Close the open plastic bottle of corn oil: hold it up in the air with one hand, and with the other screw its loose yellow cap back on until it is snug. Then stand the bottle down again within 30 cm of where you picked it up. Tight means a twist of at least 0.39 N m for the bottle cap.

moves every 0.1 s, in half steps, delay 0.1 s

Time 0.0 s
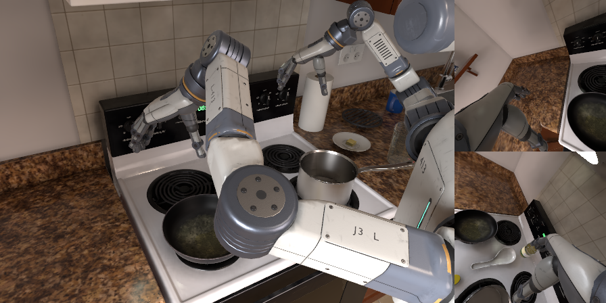C534 R554595472499600500404499528096t515488623i521606624m504606625r487607622l472604602e626592459 L478593393500600501596500472096t515512623i521394624m504394625r487393622l472396602e510567321

hold
R500504500 L500504500
R500516500e500516500 L500516500e500516500
R500534500e500534500 L500534500e500534500
R500546500e502546499 L500546500e500546500
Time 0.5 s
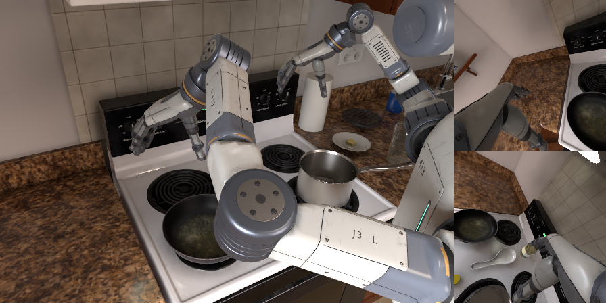C534 R554599472499600500404499528096t515488623i521606624m504606625r487607622l472604602e626596459 L478597393500600501596500472096t515512623i521394624m504394625r487393622l472396602e510571321

R500554500e504550498 L500554500e499550498
R500552500e504550498 L500552500e499548498
R500546500e500546500 L500546500e500544500
R500544500e498544501 L500544500e500544500
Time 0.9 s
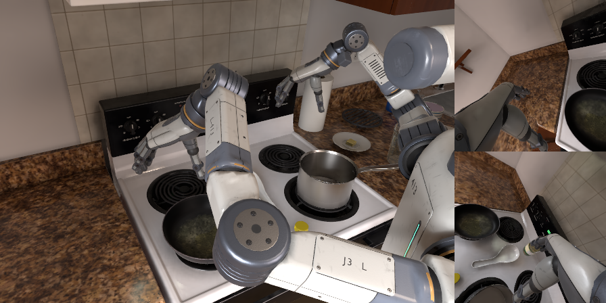C534 R554610472499600500404499528096t515488623i521606624m504606625r487607622l472604602e626606459 L478608393500600501596500472096t515512623i521394624m504394625r487393622l472396602e510581321

R500544500e498544501 L500544500e500546500
R500542500e498544501 L500542500e500544500
R500534500e496538502 L500534500e501538502
R500522500e495528504 L500522500e502528504
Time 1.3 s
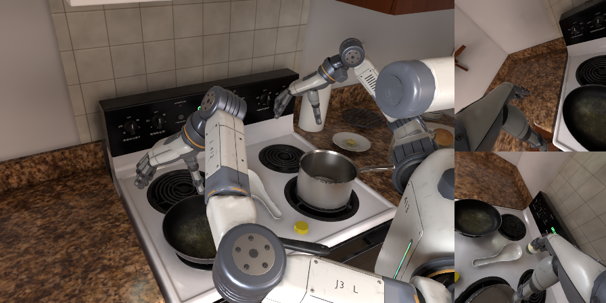C534 R554619472499600500404499528096t515488623i521606624m504606625r487607622l472604602e626615459 L478617393500600501596500472096t515512623i521394624m504394625r487393622l472396602e510591321

hold
R500502500
hold
L500504500
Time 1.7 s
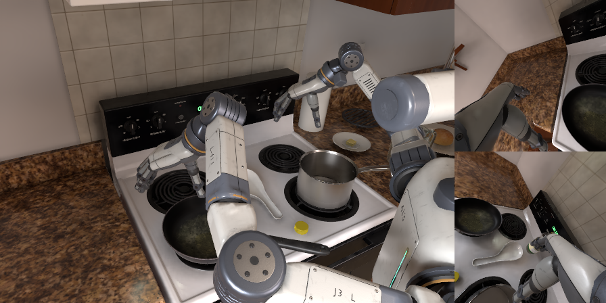C534 R554620472499600500404499528096t515488623i521606624m504606625r487607622l472604602e625617459 L478617393500600501596500472096t515512623i521394624m504394625r487393622l472396602e510592321

hold
hold
Li501500500r500505501
Lm501500500r500528499l501515506
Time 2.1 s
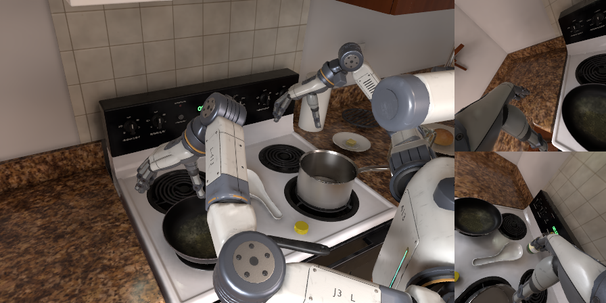C534 R554620472499600500404499528096t515488623i521606624m504606625r487607622l472604602e625617459 L478618393500600501596500472096t515512623i521394624m504394625r487394622l472396602e510592321

Li502500500m502500500r501560478l505546502
Lr502557452l507562477
Lr505532448l506545453
Ll503516461
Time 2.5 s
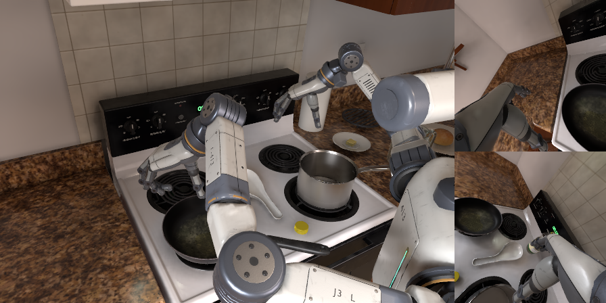C534 R554620472499600500404499528096t515488623i521606624m504606625r487607622l472604602e625617459 L478618393500600501596500472096t515512623i523395624m506394625r490460577l478461581e510592321

Lr500500489l500500480
Ll501500496
R497500508 Ll501500498
R491502524497504504500 Ll501500498
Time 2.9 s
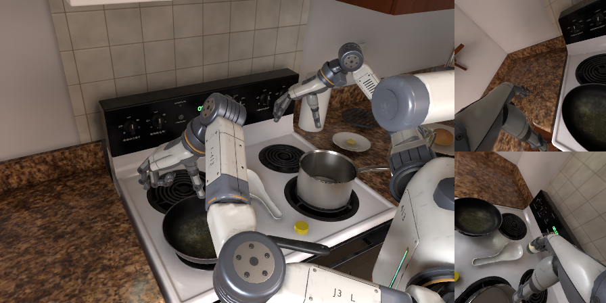C534 R554620473499600500404499528096t515488623i521606624m504606625r487607622l472604602e625617459 L478618393500600501596500472096t515512623i523394624m506394625r490460566l479461562e510592321

R484504545496508506500 L504502503500502500500t500491501i500512501m500509500
R476506566495510509500 L515508508500508500500t500488501i500515501m500512500
R469506585493512510500 L529516515500516500500t500486501i501513500m500512500
R464506598491514513500 L543524522500526500500t500488500i501511500m500512500
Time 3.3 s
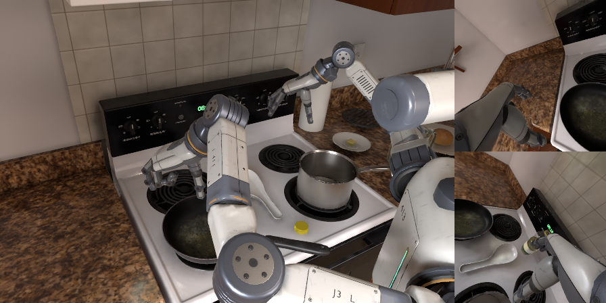C534 R549621486494600495406496535096t515488623i521606624m504606625r487607622l472604602e623614461 L481619395500600501594500466078t515500624i523409625m506405625r490460566l479461560e510594321

R462508604491516513500 L553528528500532500500t500487500i500510500m500512500
R460510605490520516500 L562532533500536500500t500495500i500505500m500511500
R461512602489522518500 L567534535500538500500t500496500i500504500m500505500
R464516594488526521500 L569536534499538498500i500501500m501500500
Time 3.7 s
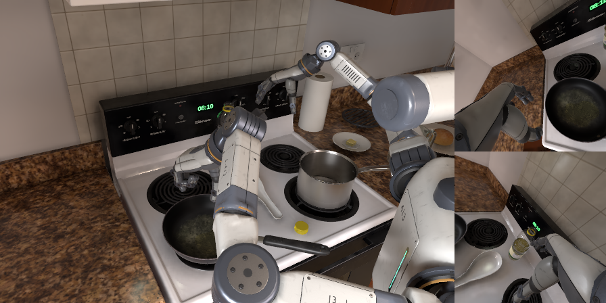C534 R540623508482598488413490548096t515488623i521606624m504606625r487607622l472604602e617604463 L494626401500600501582501443057t515490624i524418625m506418625r490460566l479461560e509599321

R467520577486528522500 L567536535499538498500t500490499i499506499m500503499r500499498l500500498
R474522558487530524500 L568538537500540500500t500499500i500501500m500501500r500499500l500500499
R480522538487530524500 L568538537500540500500t500492499i500504500m500506499r500500499l500500499
R488524517484528523500 L567534535500538500500t500502500i500498500m500500501r500500501l500500501e501516517
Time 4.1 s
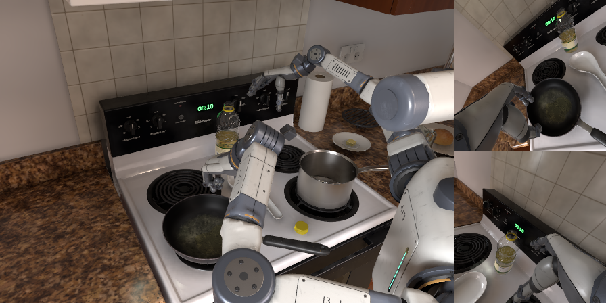C534 R534627521464592484427483566096t515488623i521606624m504606625r487607622l472604602e613601464 L509634409500600500562500422049t515485624i524422625m506421625r490459565l479461559e510604324

R493528503484528523500 L569534534499538498500i500498500m500499500
R496528497484528523500 L566536533499538498500
R497528493484528523500 L570540536502540499500m500499500
R496528491484528523500e536532488 L571542538502538499500
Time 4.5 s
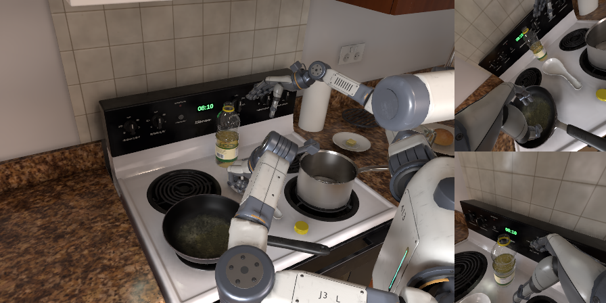C534 R532633520445582483446481582096t515488623i521606624m504606625r487607622l472604602e619609462 L524642416500600500537500407051t515486624i524420625m506420625r490460566l479461560e511608329

R496528491483528521500 L573548539500538500500e513518533
R498528490483528521500 L579556541500538500500e514498535
R496530491483530521500e525532486 L579560541500536500500e517490541
R496530491483530521500 L573560539500530500500e521504545
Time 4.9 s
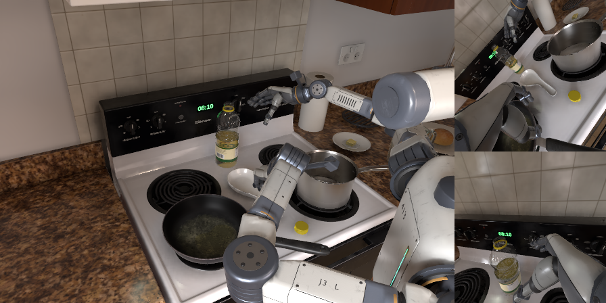C534 R531638518430570487467484593096t515488623i521606624m504606625r487607622l472604602e625614460 L540653424500600500509500400052t515486624i524420625m506419625r490460566l479461560e515609338

R496528491484528523500 L567560535500524500500e526536541
R498526492485526520500 L558552530502520499500
R498524490485524520500 L549548526502518499500
R497522493486522518500 L541542521500514500500
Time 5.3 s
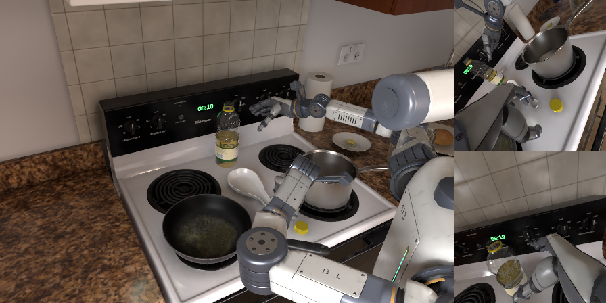C534 R530644516418557495488491599096t515488623i521606624m504606625r487607622l472604602e629619457 L554665431500600500493500400052t515486624i524420625m506419625r490460566l479461560e520616346

R497518495490518516500 L534534517500510500500e523534520
R497516495491516513500 L526526514502508499500e519536513
R497512495492514511500 L518516509502506499500e513522509
R498510496494510507500 L507508506e506510504
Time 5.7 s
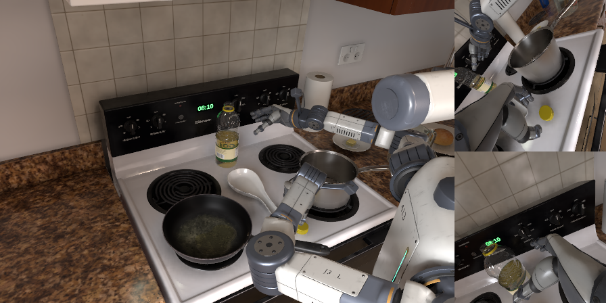C534 R529647515412548501500498600096t515488623i521606624m504606625r487607622l472604602e629627455 L560671434500600500486500401052t515486624i524420625m506419625r490460566l479461560e524622349

R499508498495506504500 L503502501
hold
hold
hold
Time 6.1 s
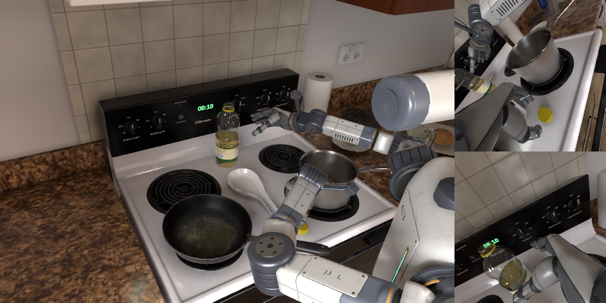C534 R529647515411546503503500600096t515488623i521606624m504606625r487607622l472604602e628630454 L560671434500600500486500401052t515486624i524420625m506419625r490460566l479461560e525623349

R487506500
R469514499 L500502500
R452518500500502500500 L506514499e507516501
R444518502 L512526501e515536500
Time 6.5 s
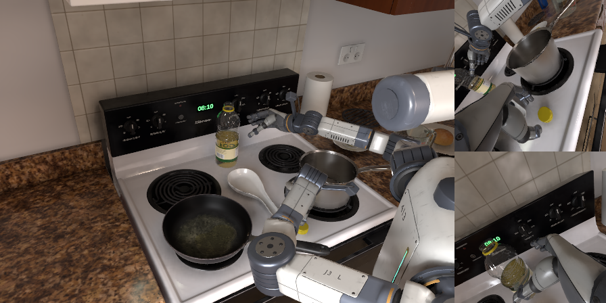C534 R522650515411546503503500600096t515488623i521606624m504606625r487607622l472604602e623630456 L560672434500600500486500401052t515486624i524420625m506419625r490460566l479461560e525624349

R442516503 L512536501e517540499
R446514503 L506542499e516538497
R453510502 L504540498e515538495
R461508501t500505501i500495501m500494500r500494500l500496502 L502532499t500495500i500505500m500505500e514530496
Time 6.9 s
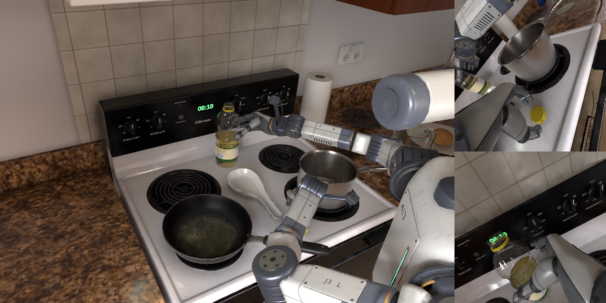C534 R510653515411546503503500600096t515488623i521606624m504606625r487607622l472604602e612633458 L562680434500600500486500401052t515486624i524420625m506419625r490460566l479461560e529632349

R470506501t500503501i500497501m500499500 L500524500e512524497
R478504499t500514503i500492502m500494500r500492500l500495503 L500518500t500497500i500501500m500501500e510518498
R488502499t500506500i500494500m500495500l500496502 Lt501489499i500504500m500504499r500500498l500500498e506510499
R496502500i500496500l501500500 L500502500t500497500i500502500m500503500r500500499l500500499
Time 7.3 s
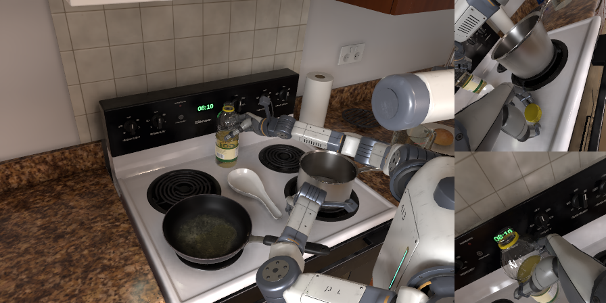C534 R505654515411546503503500600084t515499626i521597626m504600625r488598622l472599605e607635457 L562684434500600500486500401041t515480624i524424625m506424625r490460566l479461559e531636348

Rt500497499i500501499m500499500l500498501 Lt500491499i500506500m500506499r500500498l500499498
Rt500510501i500496501m500495500r500495500l500495502 Lt499498500i500505500m500499500r500500501l500500501
Rt500505500i500496500l500499500 Lt499503500
Rm500495500r500495500l500499501 Lt500497500i500502500m500503500
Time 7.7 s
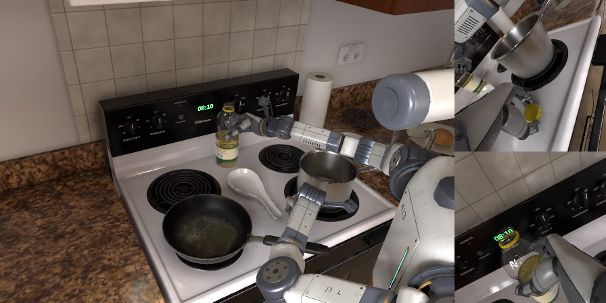C534 R505654515411546503503500600076t515503625i521593626m504595625r488594622l472595607e607635457 L562684434500600500486500401036t515477624i524428626m506425625r490460565l478461559e531636348

Rt500495499i500499499m500495500r500499500l500491502 Lt502484496i499506498m500509498r500500498l501499498
Ri500497500m500495500l500487503 Lt503475493i499509498m500512497r500500497
Ri500496500m500495500 Lt502481495i499508498m500508498l501499497
Ri500495500m500501500r500501500l500493500 Lt502481495i499510498m500510497r500500497l500500498
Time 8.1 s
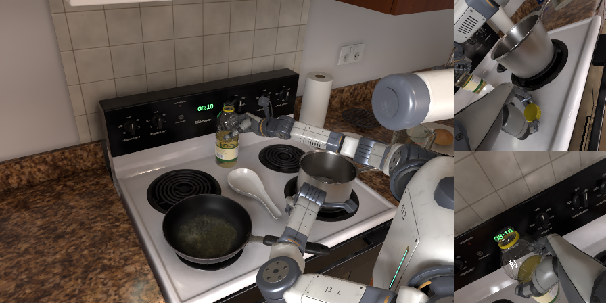C534 R505654515411546503503500600077t515498624i521590626m504591625r488593622l472584609e607635457 L562684434500600500486500401031t515475623i524429625m506427625r490460563l479460557e531636348

Ri500496500m500501500l500494500 Lr500500497l500500498
Ri500496500l500499500 Lt502480495m499511497r500500497l500500498
Ri500496500 Lr500500497l500499498
Ri500501500l501501500 Lt502479494i499511498l500499498
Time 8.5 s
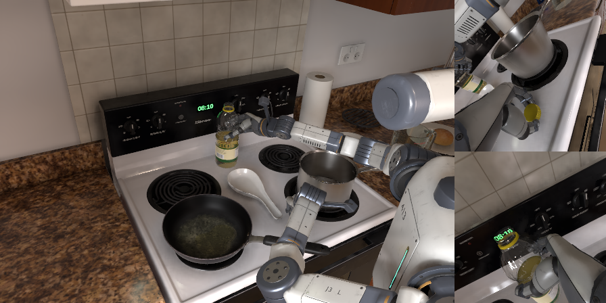C534 R505654515411546503503500600075t515498624i521586626m504591625r487594622l472582609e607635457 L562684434500600500486500401031t515475624i524429625m506428625r490460560l479460554e531636348

Rt500513501i500495500m500497500r500499500l501504500 Lm500511497r500499497l500499498
Rt501524500i500489499m500494499r500497500 Lt502478493l500499498
Rt501531498i500485499m500492499r500496500 Li498511497m500512496l500499498
Rt501528498i500485499r500496500 Lt502477493i498512497r499499499
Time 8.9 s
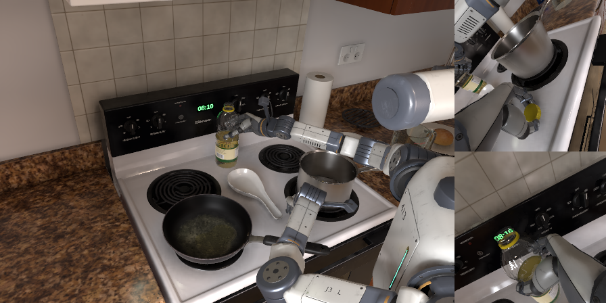C534 R505654515411546503503500600068t515504625i521585625m504589625r488592622l473586609e607635457 L562684434500600500486500401031t516475624i524429625m506428625r491459557l478458551e531636348

Rt501529497i499482498m500490499r500496500l500498501
Ri499481498r500496500 Lt502476492r499498499
Rr500496500 Lm500513496
Ri500482498r500496500l500501500 Lt503475492i499513497
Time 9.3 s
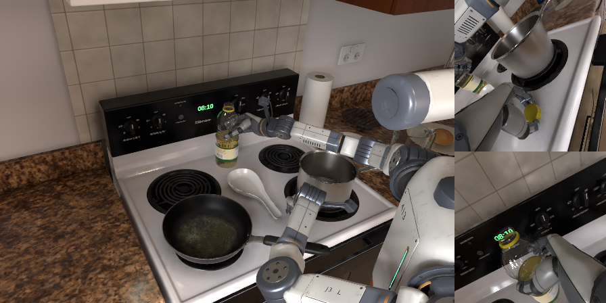C534 R505654515411546503503500600066t516505625i521584625m504588625r487591621l473584610e607635457 L562684434500600500486500401031t515475624i524429625m506428625r490457556l478458551e531636348

L500498500t503474491
L500482500
L500460500
L499438498
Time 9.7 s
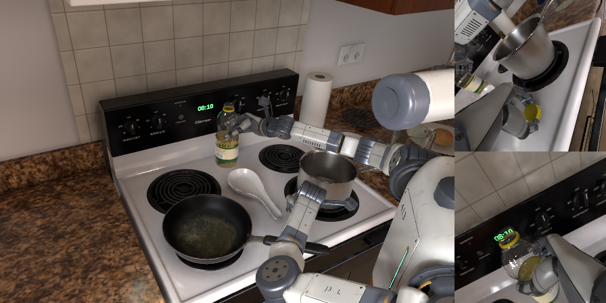C534 R505654515411546503503500600066t516505625i521584625m504588625r487590621l473585610e607635457 L562680434500600500486500401031t516474624i524429625m506428625r490457556l478458551e530635348

L495422494498498501500
L484412481498490501500e464440495
L470412463500484500500e446412479
L454426444500476500500e439406455
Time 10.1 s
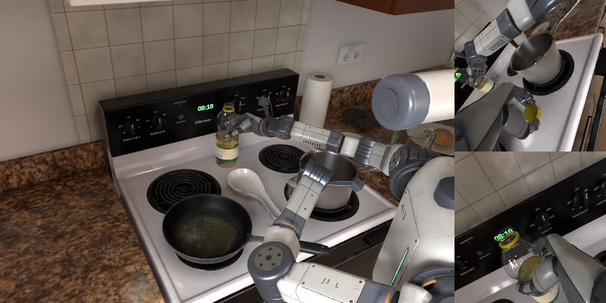C534 R505654515411546503503500600066t516505625i521584625m504588625r487590621l473585610e607635457 L558662430500600500493500400031t516474624i524429625m506428625r490457556l478458551e522622346

L446442431499470498500e449422442
L440454424499466498500e456438430
L439460420500464500500e463452425
L438462419498464501500e470466426
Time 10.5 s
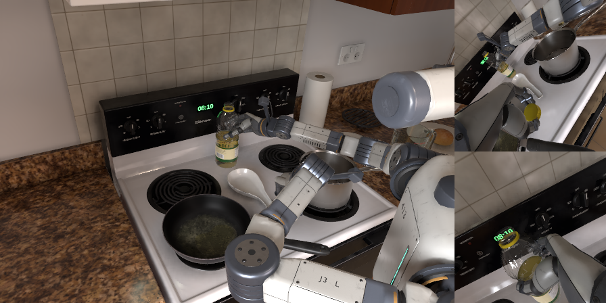C534 R505654515411546503503500600066t516505625i521584625m504588625r487590621l473585610e607635457 L546651414500600501517501401031t516474624i524429625m506428625r490457556l478458551e512608332

R501496497 L439462420497464499500
R498482490500498500500t499529497r501496500 L437458421499464498500
R495466476501494502500 L437460421499466498500
R492446460501492502500 L436460420497464499500
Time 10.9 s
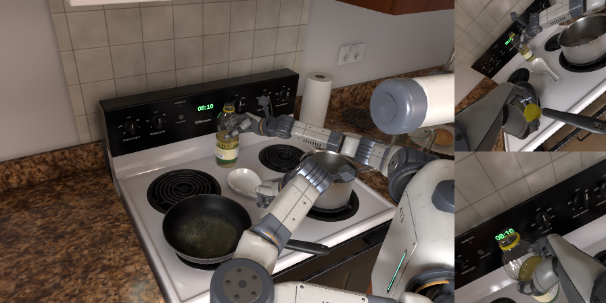C534 R505652513411546501501500600066t512505625i521583625m504588625r488591621l473585610e608635458 L532643397500600501542501409031t516474624i524429625m506428625r490457556l478458551e508603315

R489432443501490502500t504529497i500484498 L438460419498464501500
R484430428501486502500e512466507 L438460419498464501500
R481436416500484500500e510468507 L436460420498466501500
R479444408500484500500e503478505 L436462420500466500500
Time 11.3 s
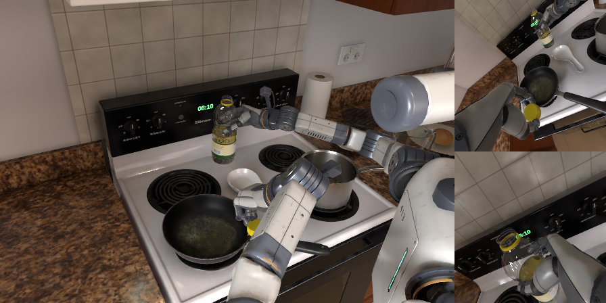C534 R501638498412546493492500600066t513505625i521583625m504588625r488591621l473585610e611629460 L518634381500600500564501423031t516474624i524429625m506428625r490457556l478458551e509598298

R479450404500486500500t505529497e494490505 L438462419499464498500
R479450404500486500500e486494504 L439460420499464498500
R479452404500486500500e478496504 L439460420498466501500
R479454402500484500500e470500503 L439460420498466501500
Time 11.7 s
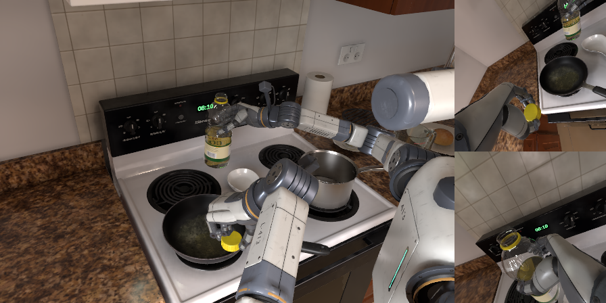C534 R497628477413546484482500598066t514505625i521583625m504588625r488590621l473585610e608627461 L505625363500600500582500443031t516474624i524429625m506428625r490457556l478458551e513595283

R478454405500484500500e461506501 L439460420500464500500t502475492i497514496m500514495
R477454403500484500500e453512498 L439458420500464500500
R479454404500486500500e442512494 L440460424498464501500
R479460399498486501500e436512490 L446458437498464501500
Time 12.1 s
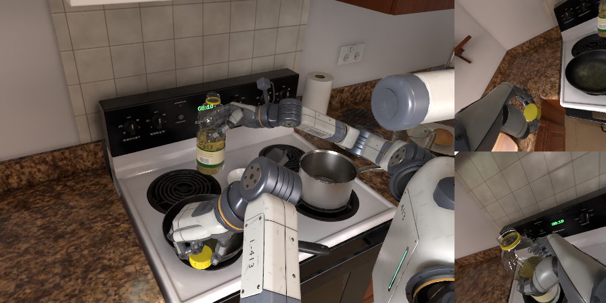C534 R492619455415547475472500596066t515505625i521583625m504588625r488590621l473585610e597630460 L491616347500600500594500467031t516475624i523429625m507428625r490457556l478458551e518593274

R479468399498484501500e433512485 L458456458498464501500
R479478397500484500500e432514481 L469456486500462500500
R480484395501486502500e431514475 L480456509500462500500e494450540
R481492392501486502500 L489454527498462501500e497432550
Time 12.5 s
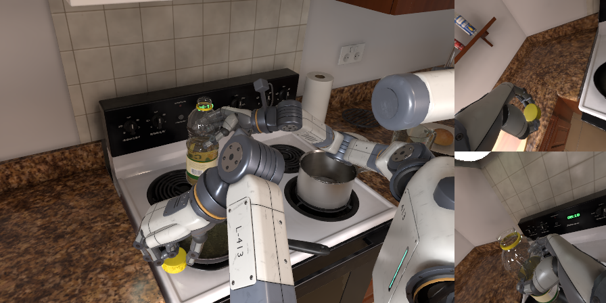C534 R487614433418546466462500592066t515505625i521583625m504588625r488590621l473585610e582633456 L484607343501600500600499494031t516475624i523429625m507428625r490457556l478458551e518586278

R481496394500484500500 L495452536499464503500e501428559
R482498391500484500500 L497454541501464502500e506428565
R482496391498486501500t505529497i499484499r499496500 L497454541500462500500e514428568
R481496394498486501500 L497454541500462500500e521432574
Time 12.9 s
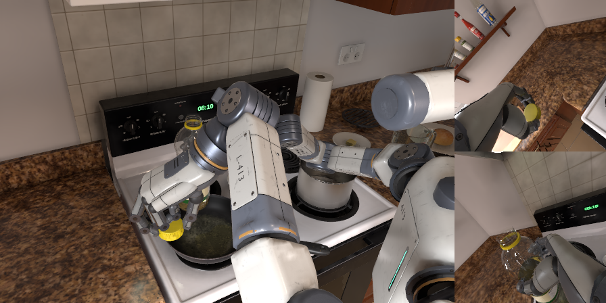C534 R483613409422546458452500588066t515505625i521583625m504588625r487590621l473585610e567635447 L483597351501600500598499521031t516475624i523429625m507428625r490457556l478458551e519571292

R481498394500484500500 L498452543501462502500e526438579
R484498399500486500500 L497454541501464502500e531444580
R485496406500488500500 L496454539500464500500e536452587
R486498418500488500500 L497456537500466500500e534466588
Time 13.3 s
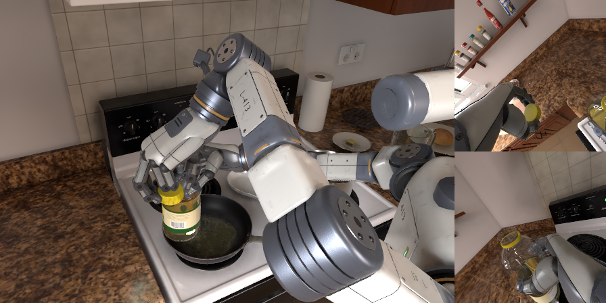C534 R480613387427546450444500583066t516505625i520584626m504588625r486590621l473585610e555635436 L482587360500600500588500548031t516475624i523429625m507428625r490457556l478458551e526558310

R489498428500490500500t502529497i500483498m501492500r501496500 L497460537501468502500e530480588
R491498438500492500500 L496466533501472502500e525494586
R493496448500492500500 L493474528500476500500e524504584
R495496460 L490484520499478498500e525512586
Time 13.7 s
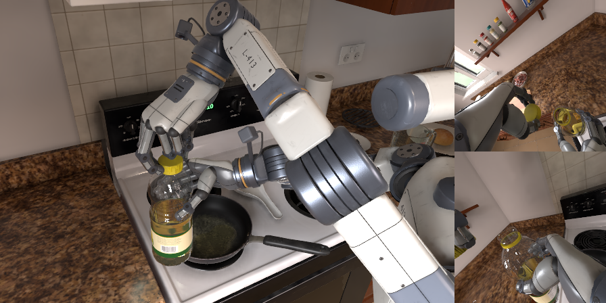C534 R477613373430547446438500579066t516505625i520584625m504588625r487590621l473585610e548634428 L481580367500600500576500565031t516475624i523429625m507428625r490457556l478458551e532557328

R495496471498496501500 L491486518500482500500e525520583
L488494512e513522556
R502498495 L485504505502498504500e497516528
L487506500501498502500e493510510
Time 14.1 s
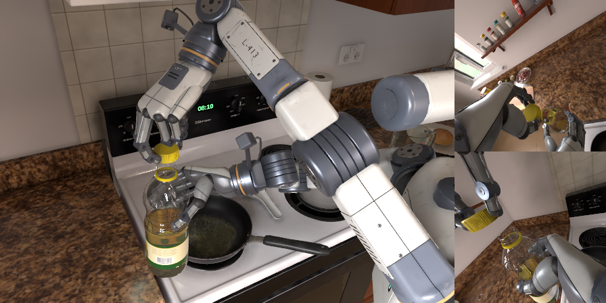C534 R477613369431546444437500578066t515505625i520583625m504588625r487590621l473585610e547634425 L478579369500600500570500571031t516475624i523429625m507428625r490457556l478458551e535561340

Rt502529497
hold
Li499513497m499513496
L500500500
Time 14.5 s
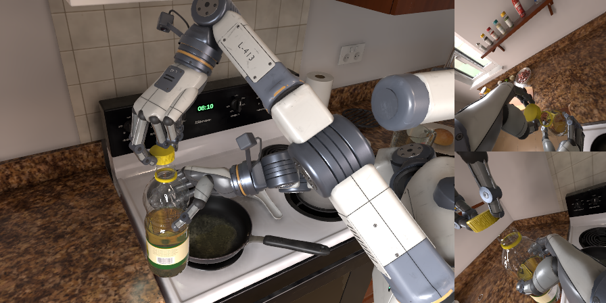C534 R477613369431546444437500578066t515505625i520583625m504588625r487590621l473585610e547634425 L477579369500600500570500572031t516475624i523429625m507428625r490457556l478458551e535561341

L501504502
L501508506
L501508506
L503508505
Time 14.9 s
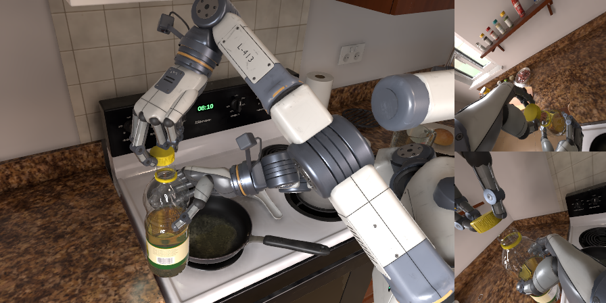C534 R477613369431546444437500578066t515505625i520583625m504588625r487590621l473585610e547634425 L477581370500600500570500572031t516475624i524429625m506428625r490457556l478458551e534562341

L503508505
L503508505
L502510508
L502508508e491508500
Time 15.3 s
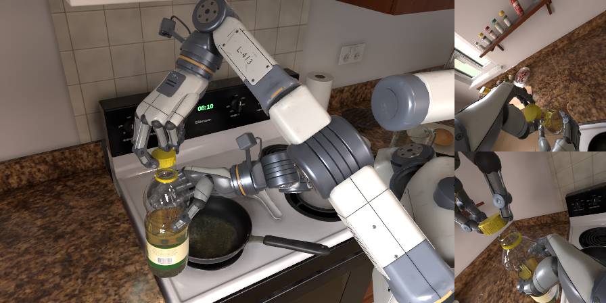C534 R477613369431546444437500578066t515505625i520583625m504588625r487590621l473585610e547634425 L477583372500600500569500572031t516475624i524429625m506428625r490457556l478458551e534562340

L503510505
L501510502
L503510501
L503510501
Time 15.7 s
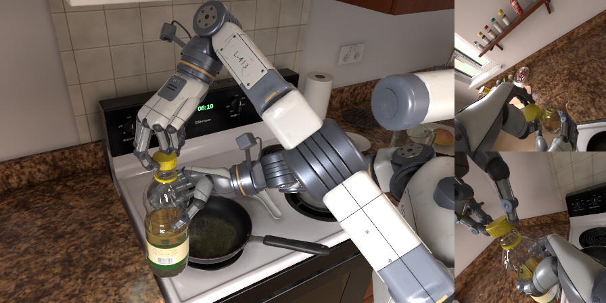C534 R477613369431546444437500578066t515505625i520583625m504588625r487590621l473585610e547634425 L478585373500600500569500572031t516475624i524429625m506428625r490457556l478458551e532562339

L500510500
L500512500
L502512499e489504490
L502510499e490506493
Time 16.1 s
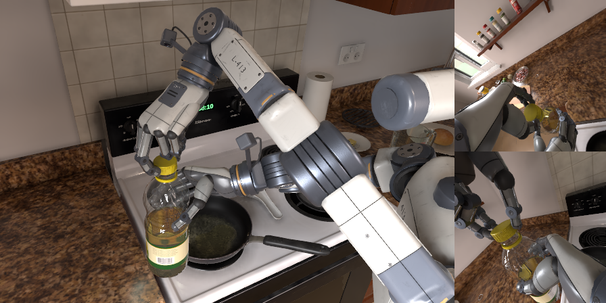C534 R477613369431546444437500578066t515505625i520583625m504588625r487590621l473585610e547634425 L478587373500600500570500572031t516475624i524429625m506428625r490457556l478458551e531562337

Le495504498
hold
hold
hold
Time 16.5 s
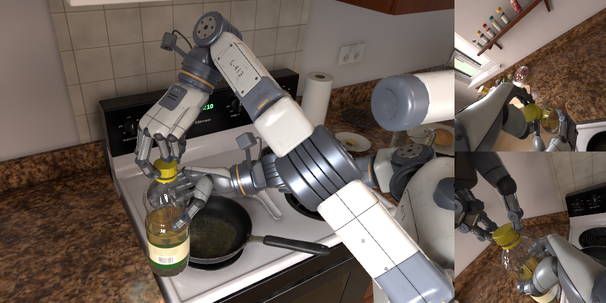C534 R477613369431546444437500578065t515505625i520583625m504588625r487590621l473585610e547634425 L478588372500600500569500572031t516475624i524429625m506428625r490457556l478458551e530563336

hold
hold
hold
L503498501
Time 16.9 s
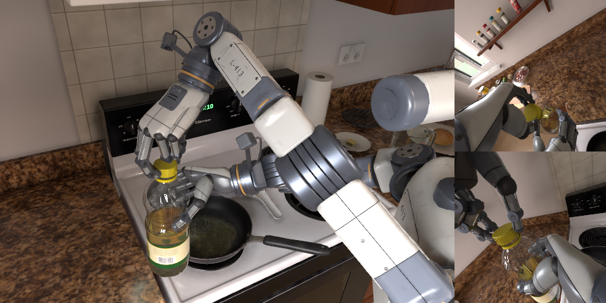C534 R477613369431546444437500578065t515505625i520583625m504588625r487590621l473585610e547634425 L478588372500600500569500572031t516475624i524429625m506428625r490457556l478458551e530563336

hold
hold
hold
R500498500500488500500t503535495i500480498m500490499r501495500 L501502502499530498500t502468488i498516496m500516495
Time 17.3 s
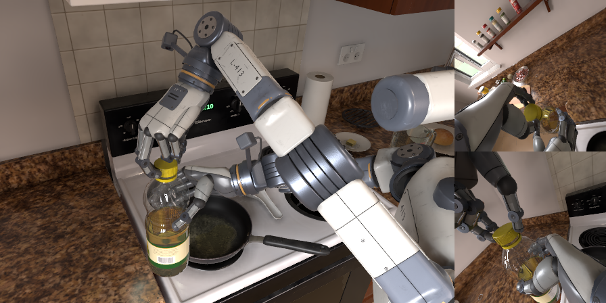C534 R477613369431546444437500578065t515505625i520583625m504588625r487590621l473585610e547634425 L478588373500600500570500572031t516475624i524429625m506428625r490457556l478458551e530563336

R498498501500476500500t503537494i500479497m500489499 L503502501500558500500t502467487i498517495m500517494
R498496501500468500500t503538493i500478496m500488498 L504502498502574499500
R498496501500464500500 L504500498501582497500
R499498503500462500500i500478497r501494500 L504500500501588497500
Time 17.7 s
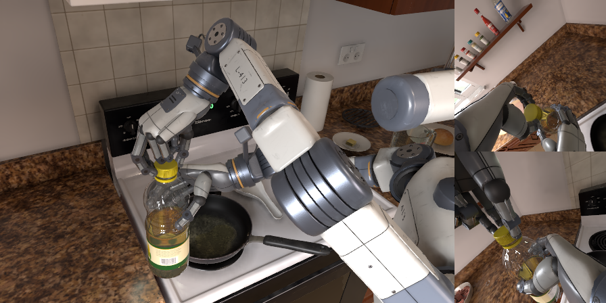C534 R477613369445547431422500562064t515505625i520583625m503587625r487589621l473585610e551635431 L478588373500600499596500529030t516475624i524430625m506428625r490457556l478458551e526559318

R499498503501462502500e523492536 L503502501502590499500
R498496501501462502500 L504502498502588499500
R498496501498462501500 L503500496502586499500
R499496503498462501500 L501500497499588498500
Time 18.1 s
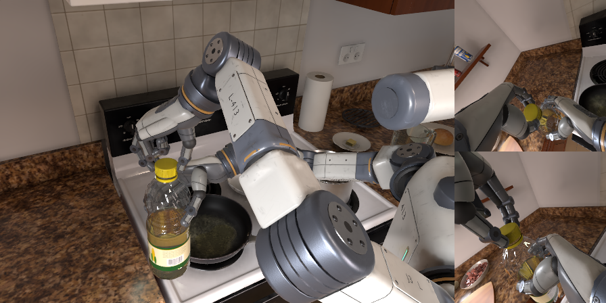C534 R477613368467546418407500538064t515505624i520583625m503587625r487589621l473585610e555633438 L479588372500600500593500464030t515474624i524430625m507428625r490457556l478458551e521564302

R499496503500464500500 L501502497500590500500
R500496500500464500500 L501502497500590500500
R500496500497462499500 L500500496500588500500
R500494500497460499500 L499500498500590500500
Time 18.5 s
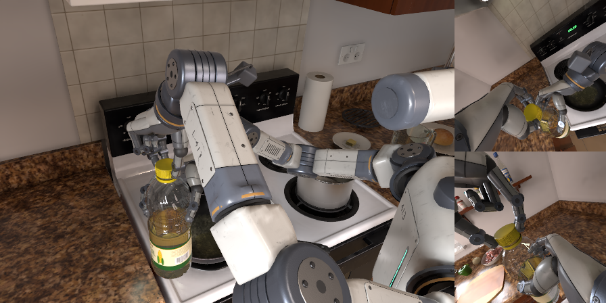C534 R478613369490546412401500511064t514505624i520583625m503587625r487589621l473585610e555631439 L479588372500600500552499414030t515474624i524430625m507428625r490457556l478458551e516573298

R500496500500462500500 L499502498500590500500
R501496497500470500500 L499502498503570501500
L502502499503534501500
R504494498
